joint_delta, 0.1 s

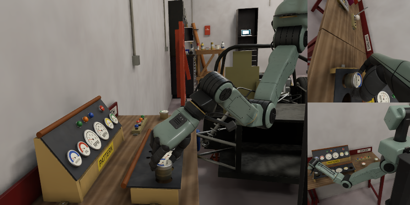R joints -49 46 77 -28 -85 -8, 642 485 108, 31 -36 -88, 76 65 0, 31, tips 20 22 149, 20 90 150, 8 54 76, -13 51 67. Torso joints 571. Base. Camera 629 1192 450, 5 -97 -23, -100 -3 -5

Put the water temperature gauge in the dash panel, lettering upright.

R500499502502501498485t501516497i502483497m500499501r500499500 B500500500
